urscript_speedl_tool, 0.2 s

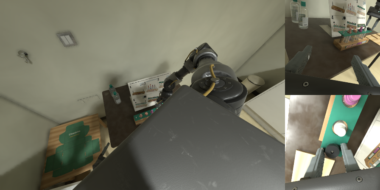R 173 757 404, 0 100 0, -79 0 61, 35. L -188 717 86, 29 22 93, 95 0 -30, 83. Base. Head -44 54. Camera 865, 0 81 58, 100 0 0

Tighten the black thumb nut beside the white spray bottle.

speedl(in_tool([0.000, 0.000, 0.000, 0.00, 0.00, 0.00]), a=5) # right
rq_move(174) # right
speedl(in_tool([0.000, 0.000, 0.000, 0.00, 0.00, 0.00]), a=5) # left
rq_move(63) # left
set_base([0.000, 0.000, 0.00])
set_head([0.00, 0.00])
